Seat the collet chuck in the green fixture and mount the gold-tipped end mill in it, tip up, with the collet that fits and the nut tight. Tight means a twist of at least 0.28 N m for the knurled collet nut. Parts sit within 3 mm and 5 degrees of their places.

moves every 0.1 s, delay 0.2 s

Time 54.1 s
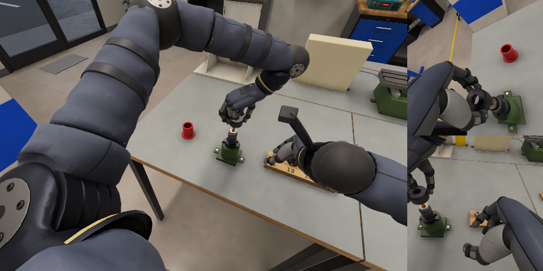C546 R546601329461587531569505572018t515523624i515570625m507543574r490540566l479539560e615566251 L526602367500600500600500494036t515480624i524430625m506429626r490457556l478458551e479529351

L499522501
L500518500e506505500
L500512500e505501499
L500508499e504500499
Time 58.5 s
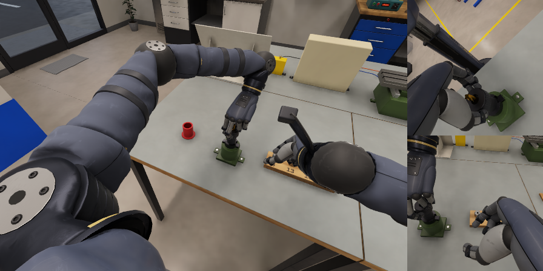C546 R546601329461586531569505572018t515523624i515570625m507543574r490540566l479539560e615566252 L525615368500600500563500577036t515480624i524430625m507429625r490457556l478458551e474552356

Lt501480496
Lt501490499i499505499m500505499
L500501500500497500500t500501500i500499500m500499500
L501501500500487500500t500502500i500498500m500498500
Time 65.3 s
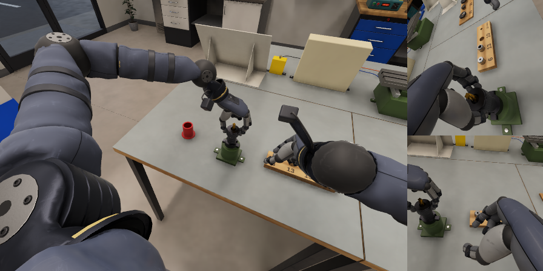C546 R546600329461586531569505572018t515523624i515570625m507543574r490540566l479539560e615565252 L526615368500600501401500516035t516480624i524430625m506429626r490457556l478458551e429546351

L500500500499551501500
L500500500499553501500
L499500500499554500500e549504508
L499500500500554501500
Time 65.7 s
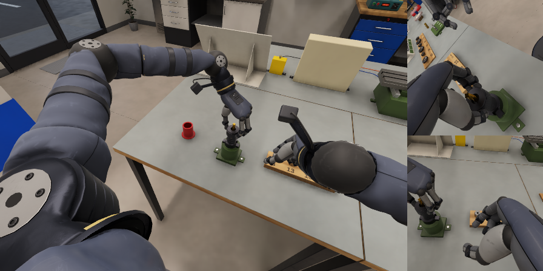C546 R546600329461587532569505572018t515523624i515570625m507543574r490540566l479539560e615565252 L526616367500600501426499568035t516479624i524429625m506429626r490457556l478458551e441551355

L499500500500553501500
L499500500500553501500e548500500
L499500500500554502500
L500500500500554502500e537495495
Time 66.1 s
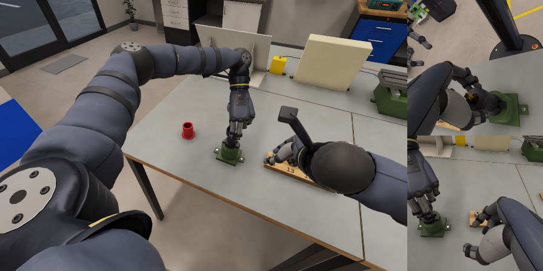C546 R546601329461587531569505572018t515523624i515570625m507543574r490540566l479539560e615566252 L526616367501600500505500600035t516479624i524430625m506429626r490457556l478458551e460553358

L500500501500549501500
L500499500500539501500
L499499500500526501500
L500500500500513501500
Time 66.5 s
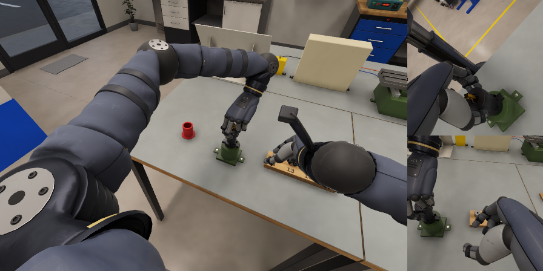C546 R546601329461586531569505572018t515523624i515570625m507543574r490540566l479539560e615566252 L526616368500600500571500570035t515480624i524430625m506429625r490457556l478458551e475551356

hold
hold
hold
hold
hold
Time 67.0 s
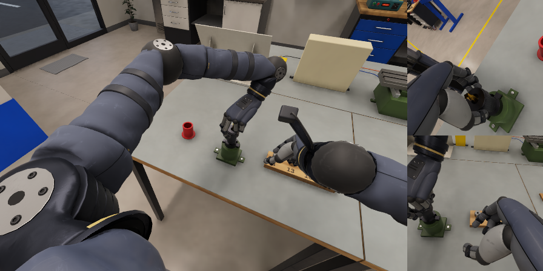C546 R546601329461586531569505572018t515523624i515570625m507543574r490540566l479539560e615565251 L526616367499600500582501557035t515480624i524430625m506429625r490457556l478458551e477551355

L499500501
Le499496499
hold
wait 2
L499500501500499500500t501483496i498508498m500509497
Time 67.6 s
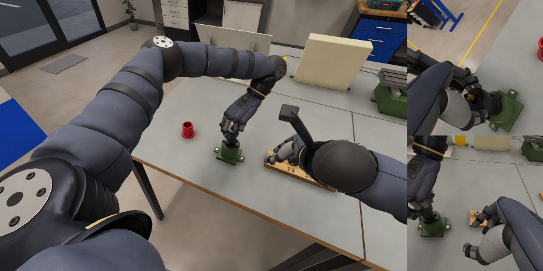C546 R546600329461586531569505572018t515523624i515570625m507543574r490540566l479539560e615565252 L525615368500600500582500557035t515480624i524430625m506429625r490457556l478458551e477549356

L499500500500496500500t500493499i499503500m500504499
L499500500500487500500t500501500i500499500m500499500
L500500500500476500500t501502500i501498500m500498500
L500500500500464500500t501503500i500497500m500497500e487505503
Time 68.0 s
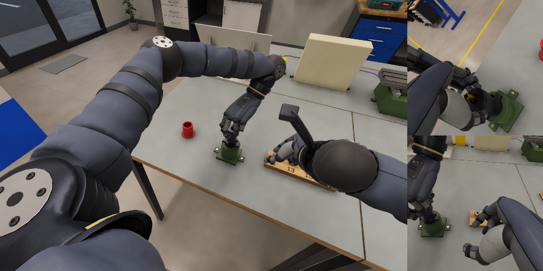C546 R546600329461586531569505572018t515523624i515570625m507543574r490540566l479539560e615565252 L525615368500600500581500559036t514480624i524430625m506429626r490457556l478458551e477549356

L500500500501454500500t501503500i500496500m500497500
L500500500501449499500e467502504
L500501499500448499500t500501500
L500499499500448499500t500499500m500499500r500501502l500501501e455499501
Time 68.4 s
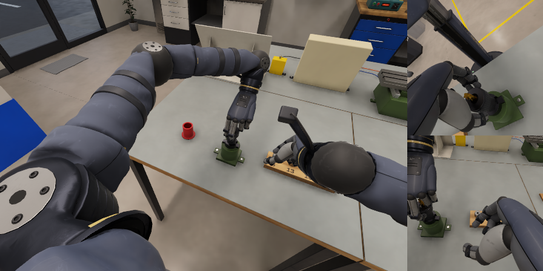C546 R546601329461586531569505572018t515523624i515570625m507543574r490540566l479539560e615566251 L525616368499600501534500594044t514484624i524426625m506425626r490457556l478458551e471552357

L500499499500448499500l500500503
L500499499500448499500t501499500r500502506l500501504e452496496
L500500499500448499500r500501504l501503504
L500499500500448499500r500503504l501502505
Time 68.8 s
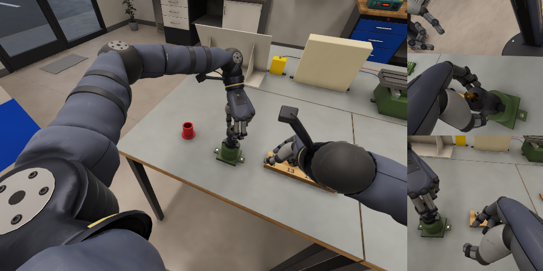C546 R546601329461586531569505572018t515523624i515570625m507543574r490540566l479539560e615566251 L526616368499600501458499591044t514483624i524424625m506424626r490458558l478459553e454552357

L500500500500449499500i500499500r500502503e458490488
L501500499501454499500r500501503
L501499499501460499500l500500502e479485491
L501499499501463499500
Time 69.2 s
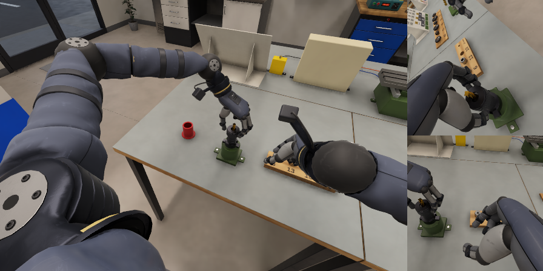C546 R546600329461587531569505572018t515523624i515570625m507543574r490540566l479539560e615565251 L526616368499600500407499537045t515483624i524424625m506424626r490461563l479461558e435550353

L500499499500466499500r500499501
L500500499500469500500r500499501e495495497
L500500499500469500500e497504499
L500501500500466500500r500500501e498515501
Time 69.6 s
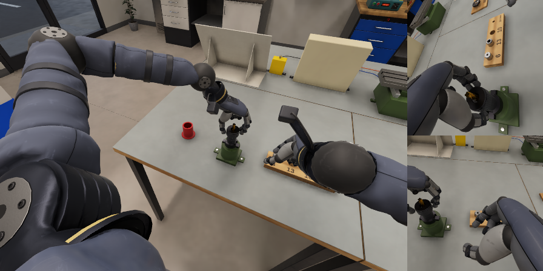C546 R546601329461586531569505572018t515523624i515570625m507543574r490540566l479539560e615566251 L526616368500600500401500486045t515483624i524424625m506424626r490460565l478461560e428544350

L501500501500463500500e500519503
L501499501501460500500e510516506
L501499501501455500500
L501499501501450500500
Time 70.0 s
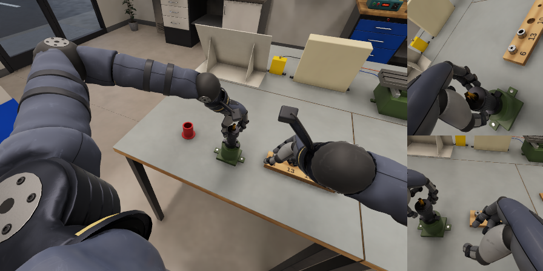C546 R546601329461587531569505572018t515523624i515570625m507543574r490540566l479539560e615566251 L526616368499600499416499445045t515483624i524424625m506424626r490460566l478461560e427548351

L501500500501448500500e544498513
L500500500500448500500
L500500501500448501500e553494508
L500500500500447501500t500499500
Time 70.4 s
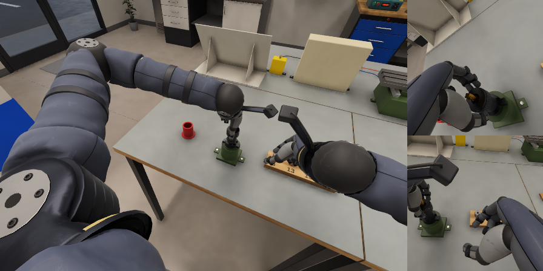C546 R546600329461587531569505572018t515523624i515570625m507543574r490540566l479539560e615565252 L526616368501600500481500402045t515483624i524424625m506424626r490460566l478461560e440550355

L500499500500447501500e549497502
L499501499499448502500e547486498
L499500500499448502500e543477495
L499499500500450501500e537478493
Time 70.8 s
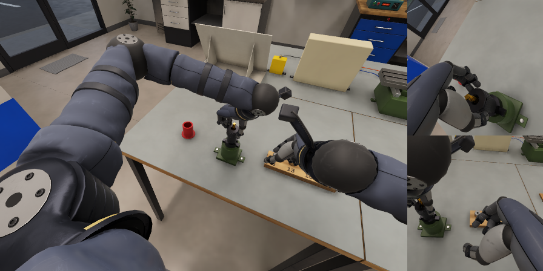C546 R546600329461586531569505572018t515523624i515570625m507543574r490540566l479539560e615565252 L526615368501600500555500416045t515484624i524424625m506424626r490460566l478461560e460549357

L500499500500459501500e528483493
L500499500500471500500t500498500e518490495
L500499500500484500500
hold
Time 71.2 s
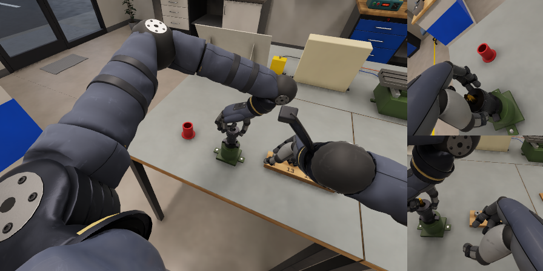C546 R546601329461587531569505572018t515523624i515570625m507543574r490540566l479539560e615566252 L525616368500600500594500467045t515483624i524424625m506424626r490460566l478461560e475542355

hold
Lt501499500i499501500m500502499
L500500500500501500500i499505500m500506499
Lt501500500
L499499500500502500500i500504500m500505500
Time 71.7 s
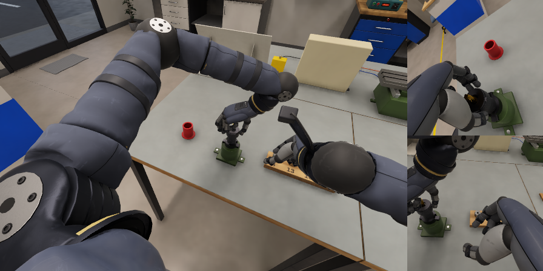C546 R546601329461586531569505572018t515523624i515570625m507543574r490540566l479539560e615566251 L526616368500600500597500476044t515483624i524424625m506424626r490460566l478461560e477541354

Li500504500m500499500
L500500500500502500500t500499500i500504500
L500500500500503500500i500504500
L500500500500506500500t500495500i500501500m500502500
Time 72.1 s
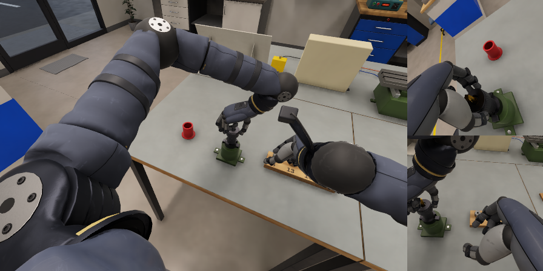C546 R546601329461586531569505572018t515523624i515570625m507543574r490540566l479539560e615566251 L525616368500600500596500474040t516484625i523429625m506429625r490460566l478461560e477541354

L500500500500512500500t500490499i500503499m500505499r500500498l501500498
L500500500500528500500t500484497i499505498m500508498r500500497e490491500
L500500500500544500500i499507498l501500497
L499499499500551500500t499484497m500507498r500500497l501500497
